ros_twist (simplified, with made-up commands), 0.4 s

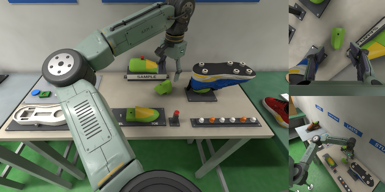R 714 59 106, -1 0 -100, 52 85 0, 74. Base. Head 17 47. Camera 232 23 468, 65 20 -73, 29 -96 0

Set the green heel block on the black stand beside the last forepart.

twist: {linear: {x: 0.002, y: -0.001, z: -0.042}, angular: {x: 0.01, y: -0.02, z: -0.18}}
gripper: {position: 0.074}
cmd_vel: {linear: {x: 0.000, y: 0.000}, angular: {z: 0.000}}
head: {pan: 0.00, tilt: 0.00}
